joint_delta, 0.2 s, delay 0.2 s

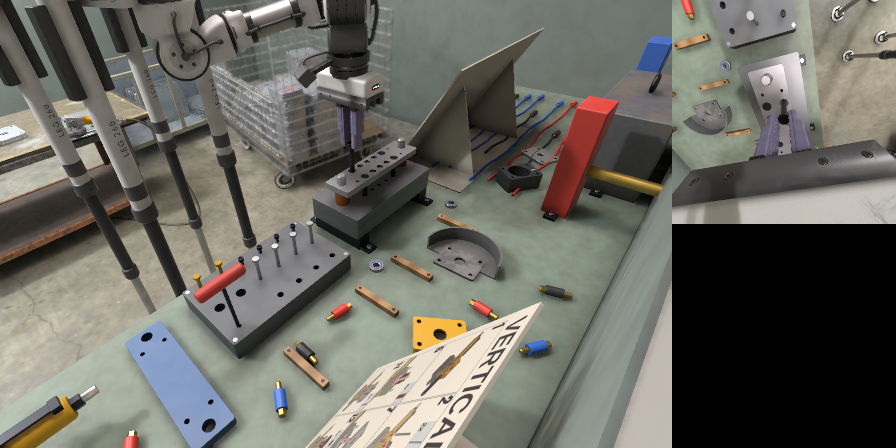R joints -56 99 79 116 77 95 42, 667 -29 1033, 1 0 -100, -97 25 -1, 15. Torso joints 668. Base. Camera 966 -596 1343, -41 67 -62, 87 48 -5

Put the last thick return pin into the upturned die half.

R497469552517551466495495 B500500500
